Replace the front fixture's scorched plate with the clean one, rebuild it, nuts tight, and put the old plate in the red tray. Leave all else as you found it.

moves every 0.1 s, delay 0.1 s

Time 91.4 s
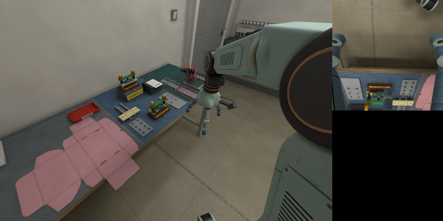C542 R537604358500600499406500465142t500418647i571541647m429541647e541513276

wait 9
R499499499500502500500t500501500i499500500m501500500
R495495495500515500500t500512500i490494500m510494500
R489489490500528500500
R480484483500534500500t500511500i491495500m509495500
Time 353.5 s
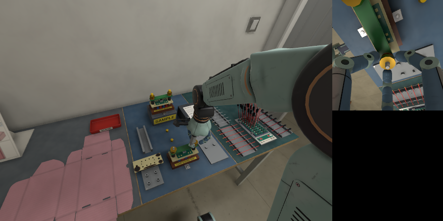C542 R528625340500600500543500590032t500476647i521512646m479511646e540511270

R500500500500444500500
R500500500500444500500
R500500500500443499500
R500500500500443499500
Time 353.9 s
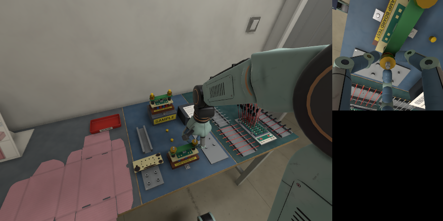C542 R528625340500600500461500592032t500476647i521512646m479511646e540511270

R500500500500444500500
R500500500500445500500
R500500500500443500500
R500500500500443499500
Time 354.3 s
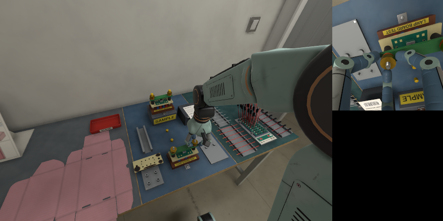C542 R528625340500600500405500532032t500476647i521512646m479511646e540511270

R500500500501443499500
R500500500500444500500
R500500500500444500500
R500500500500444500500
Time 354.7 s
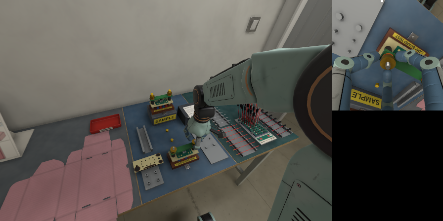C542 R528624340500600500409500459032t500476647i521512646m479511646e540511270

R500500500500444499500
R500500500500444499500
R500500500500448500500
R500500500500467500500
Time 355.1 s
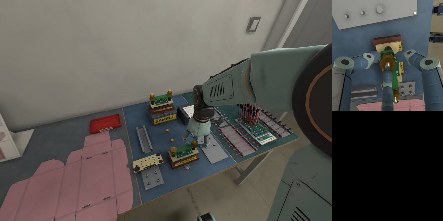C542 R528625340500600500479500402032t500476647i521512646m479511646e540511271

R500500500501488500500
hold
hold
hold
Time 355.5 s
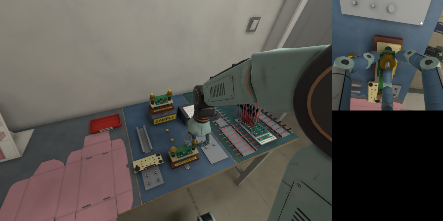C542 R528625340500600500498500400032t500476647i521512646m479511646e540511270

hold
hold
R500501500
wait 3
R500500500500502500500t500506499i496498500m504499500
R500500500500504500500t500506499
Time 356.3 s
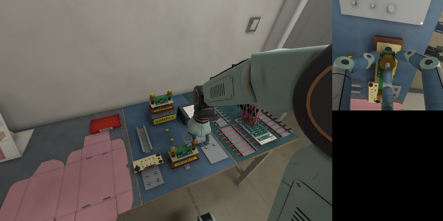C542 R528625340500600500498500400032t500476647i521512646m479511646e540511270

R500500500500504500500t500505500i496498500m504498500
R500500500500504500500i496498500m504498500
R500500500500508500500t500500499i499500500m500499500
R500500500500513500500t500504498i494497497m505497497
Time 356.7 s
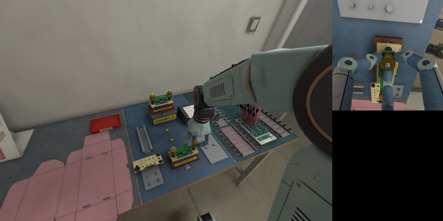C542 R528625340500600500492500400025t500481647i518510647m482511647e540511270

R501500500499524500500t500509496i489494494m510493494
R501500500499535501500t500511496i486493493m513491493
R500500500500546501500i487493494
R500500499500552500500
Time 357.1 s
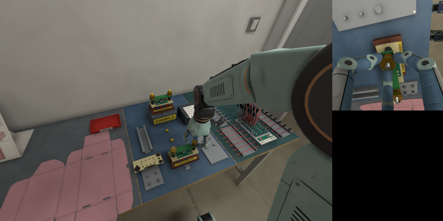C542 R528625340499600500458500409022t500482646i516509646m483510646e540511271

R500500499500556500500t500509496
R500500500500556500500m512493494
R500500500500555500500
R500500500500556501500
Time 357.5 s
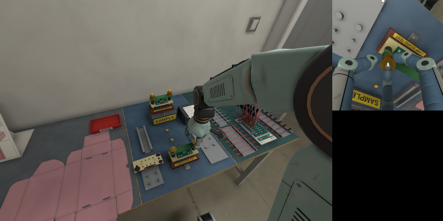C542 R528625340500600501405500467022t500482646i516509646m483510646e540511270

R500500500500556501500
R500500500500556501500
R500500500500555501500
R500500500500555500500
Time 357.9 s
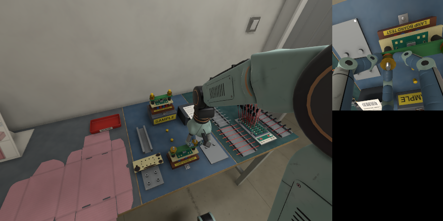C542 R528625340500600501413500549022t500482646i517509646m483510646e540511270

R500500501499556500500
R500500501500556501500
R500500501500557501500
R500500500500556500500
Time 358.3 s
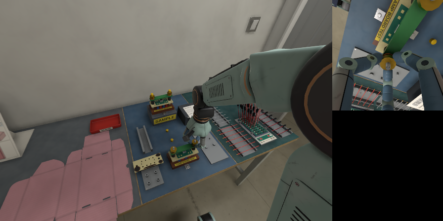C542 R528625340500600500477500597022t500482646i517509646m484510646e540511271

R500500501500556500500
R500500501500556500500
R501500500500556500500
R501500500500555500500i487494493m510493495
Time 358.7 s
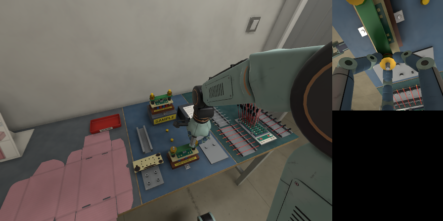C542 R528625340500600499557500582022t500481646i517508646m484510646e540511271

R501500501501556500500
R501500501501556500500
R501500500500556501500
R501500500500556501500
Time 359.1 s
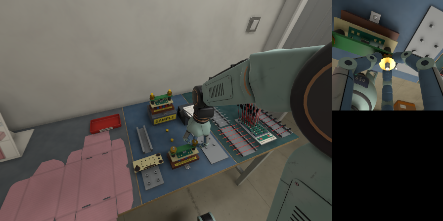C542 R528625340500600500599500513022t500481646i516508646m483509646e540511271

R501500500500556500500
R500500500500556500500
R500500500500557500500
R501500500500553500500
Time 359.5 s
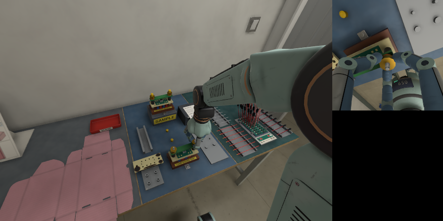C542 R528625340500600500576500435022t500481646i516509646m483509646e540511271

R501500500500533500500
R501500500500512500500
hold
Rt500511495i489494494
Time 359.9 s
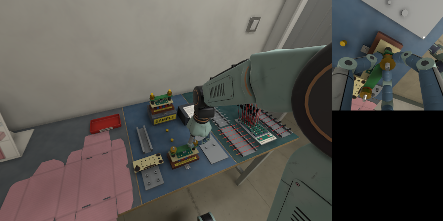C542 R528625340500600500535500406022t500481646i516509646m483509646e540511271

Rt500508496i491495496m509495496
R500500500500498500500t500503499i497498499m503498499
R500500500500496500500t500499500i501501500m499500500
R501500500500492500500t500497500i503502500m497501500
R501500500500487500500t500497500m497502500
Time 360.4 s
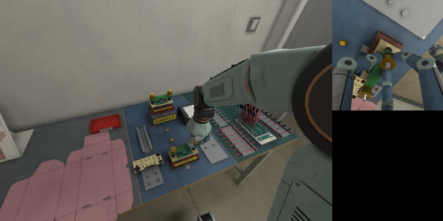C542 R528625340500600500538500407024t500481646i517509646m482509646e540511271

R500500500500476500500
R500500500500464500500
R500500500500453499500t500498500i501501500
R500500500500446499500i502501500
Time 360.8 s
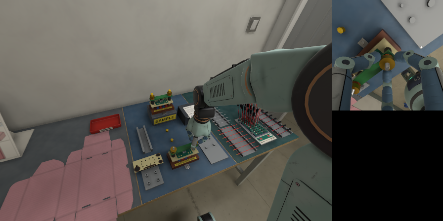C542 R528625340499600500568500426029t500478646i519511646m479511646e540511271

R500500500500442500500
R500500500500442500500m500501500
R500500500500442499500
R500500500500442499500
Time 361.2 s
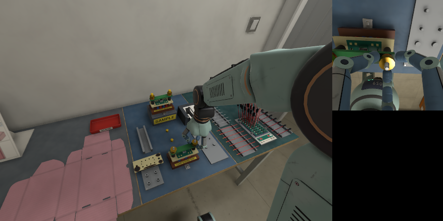C542 R528625340500600500600500501032t500476646i521512646m479511646e540511271

R500500500500442500500
R500500500500441500500
R500500500500442500500
R500500500500441500500
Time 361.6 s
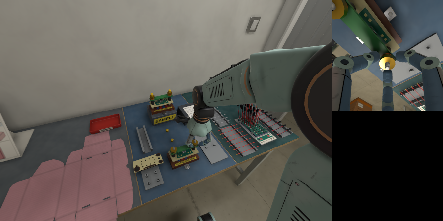C542 R528625340500600500565500576032t500476646i521512646m479512646e540511271

R500500500500443499500
R500500500500442499500
R500500500500442500500
R500500500500447500500
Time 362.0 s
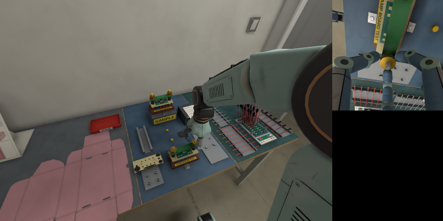C542 R528625340501600500482500598032t500476646i521512646m479512646e540511271

R500500500500467500500
R500500500500487500500
hold
hold
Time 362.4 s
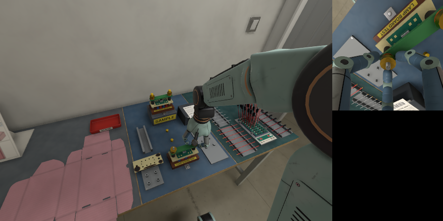C542 R528625340500600500436500577032t500476646i521512646m479512646e540511271

R500500500500502500500t500504500i496498500m504498500
R500500500500503500500
R500500500500504500500t500504500m504498500
R500500500500505500500t500504500i501500500m504497500
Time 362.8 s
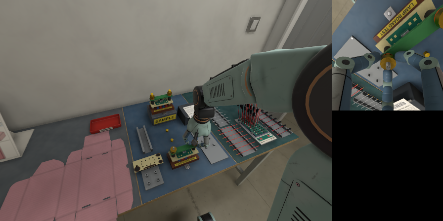C542 R528625340500600500438500578028t500479646i519511646m481511647e540511270

R500500500500508500500t500504500m504497500
R500500500500513500500t500501500i499500500m501499500
R500500500500524500500t500504498i492496497m506496497
R500500500500536500500t500507497i489494496m508494495
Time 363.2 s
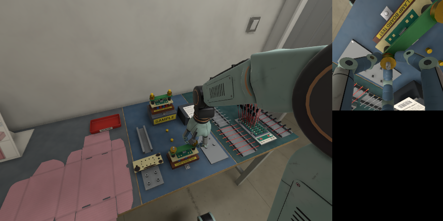C542 R528625340500600500448500585025t500481647i520511647m484510647e540511270

R500501500500546500500t500506497i491495497
R500500500500554500500t500507496i491495496m508493495
R500500500500557501500t500509496i490494495m509492495
R499500500500559501500t500510495i488494494m510491494
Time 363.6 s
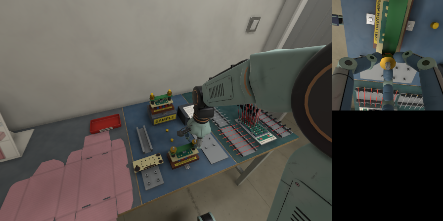C542 R528625340501600500510500600022t500481646i518510646m485510646e540511271

R500500500500558501500t500512495i487493494m512491493
R500500500500558500500t500513494i486492493m514490492
R500499500500558500500
R500500500500558500500
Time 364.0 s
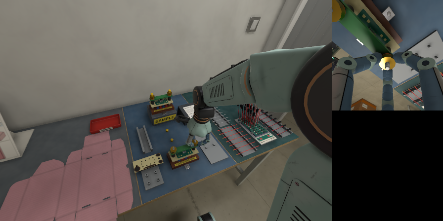C542 R528625340500600500582500557021t500481646i516509646m485509646e540511271

R500500501500558501500i487492493
R500499501500559501500
R500499501500558500500
R500500501500558500500m513489492
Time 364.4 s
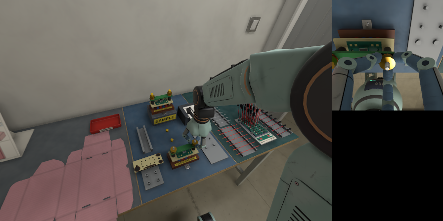C542 R528625340500600499597500475021t500481646i517509646m485510646e540511271

R500500501500558500500
R501499501500554500500m512487492
R501499501500534500500
Ri484497493m510484492
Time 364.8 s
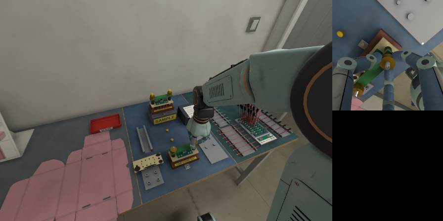C542 R528625340500600499546500411022t500481646i518506646m486511646e540511271

hold
hold
Rt500506497i491499497m506494496
R502499501t500499500i500499500m501501500
Rt500498500i502501500m499502500
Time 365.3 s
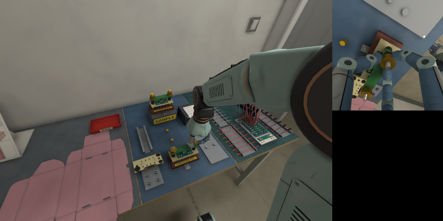C542 R528625340500600500536500407021t500481646i519506646m485508646e540511271

Rt500496500i504502500m498502500
R501499500t500491500i508506500m492505499
R500498500t500491500i506507500m490505499
R500493500t500494500m492504500
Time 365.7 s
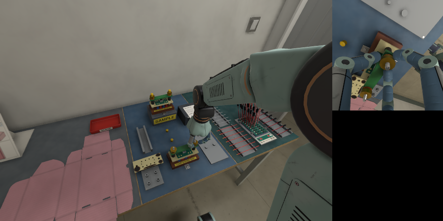C542 R528625340500600500536500407030t500476646i522508646m481512646e540511271

R500486499i501504501m496502501
R500480500m499500501
R499478501
R492483506i500501500
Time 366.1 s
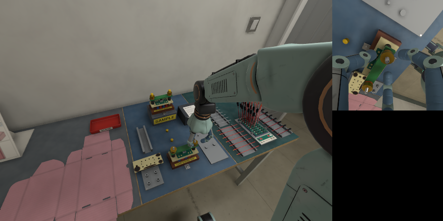C542 R528619340500600500536500407044t500470646i526514647m474516647e541510268

R485490512
R483496514
R485499512
R491500507
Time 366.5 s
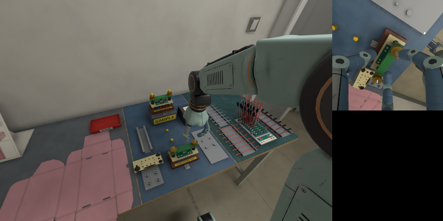C542 R523614344500600500536500407044t500470646i526515647m474515647e540511269

hold
hold
hold
Rt500497501i502501501m498501501
Rt500485505i513508504m487507504
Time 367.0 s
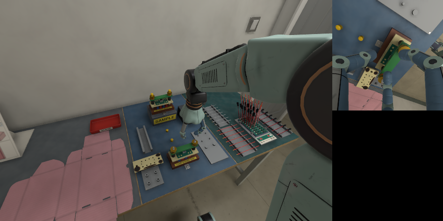C542 R521614346500600500536500407044t500470646i526515647m474515647e539512271

Rt500467505i529517504m471517504
Rt500458501i539523500m461522500
Rt500464496i534519496m466520496
Rt500477495i521512495
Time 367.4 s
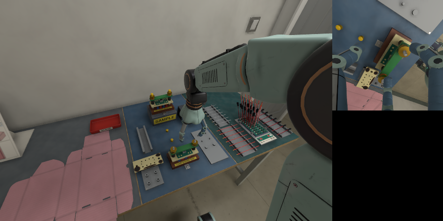C542 R521614346500600500536500407101t500441652i550529652m450529652e539512271

hold
hold
hold
hold
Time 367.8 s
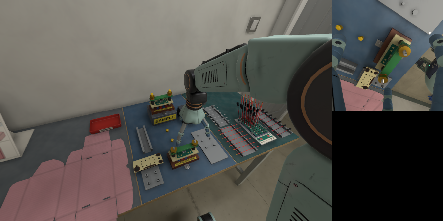C542 R521614346500600500536500407142t500418647i570541647m429541647e539512271

R494500505500485500500t500513500i490494500m510494500
R487501511500469500500t500513500
R484504514500459500500i490495500m509495500
R483506514500452500500t500507499i491495499m509495499
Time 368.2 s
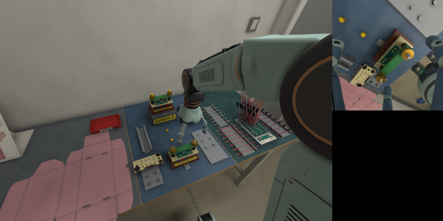C542 R518614349500600500555500417129t500428647i563536647m437537647e538512274

R484509513500450500500t500505500i491495500m509495500
R485511512501450500500t500505500i491494500m509495500
R486514512501449500500t500506500i490494500m510494500
R487517510500449500500t500507500i490494500m510494500
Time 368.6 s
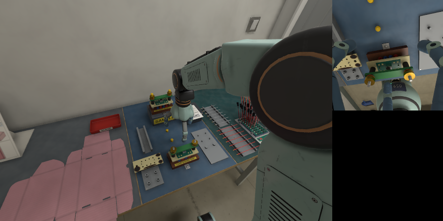C542 R511618354500600499597499475109t500435647i553531647m446531647e535515281

R489519509500450500500t500508500i490494500m509494500
R491520508500449500500t500508500i490494499m510494500
R493521506500449500500t500508500i490494495m510494496
R494522504500449501500t500508500i490494491m510494492
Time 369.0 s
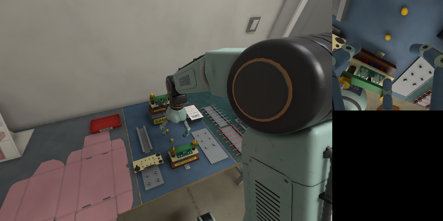C542 R506626358501600499587500549086t500444647i542524647m457524647e532519288

R495523503501449501500t500508500i489494487m510494488
R497523503501450500500t500511495i490495490m510494489
R498523502500449499500t500512492i490495494m510495493
R498523502500450500500t500512489i492496498m509495497
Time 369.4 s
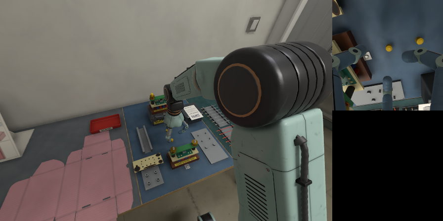C542 R504636360500600500529500596058t500454646i528516635m471517636e530523293

R499521501500459500500t500512490m503499499
R500517501501470500500t500510493m504498499
R500510500501483500500t500508497i499499500
Rt500505499
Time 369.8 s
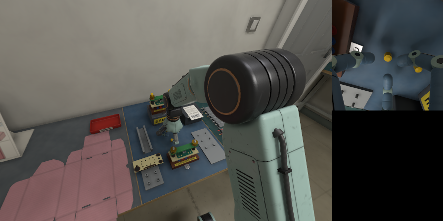C542 R504645360500600500468500595037t500470634i521512633m478513633e528526298

Rt500501501m501500500
R500500500t500495501i496498498m504498498
R500501500t500507499i496497500m504497500
R500503500499500500500t500507499
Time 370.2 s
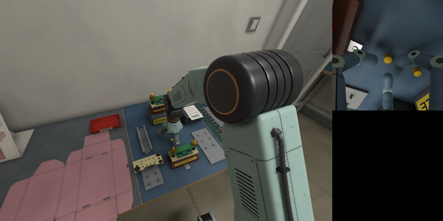C542 R504646360500600501464500593033t500473634i520512632m480512632e528526298

R500506500t500507499i497498501m503498501
R500508500t500504500
R499507500t500500499i498499499m502499499
R499505500t500504498i494497497m506497497
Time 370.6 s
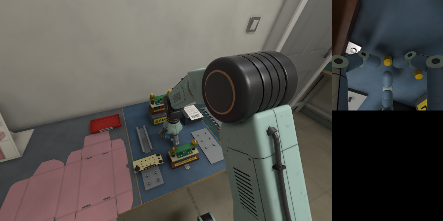C542 R504648360500600500464500593022t500480633i516509633m484509632e527528299

R500503500t500501499i498499499m502499499
Rt500504498i495497497m505497497
Rt500500501i503502502m497502502
hold
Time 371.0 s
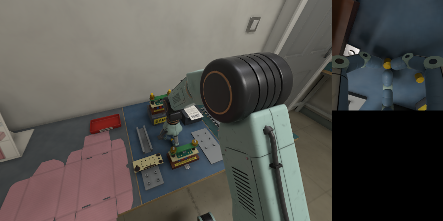C542 R503649360500600500464500593015t500482631i512507631m488507631e527528300

hold
Rt500504501i497498501m503498501
hold
Rt500505500
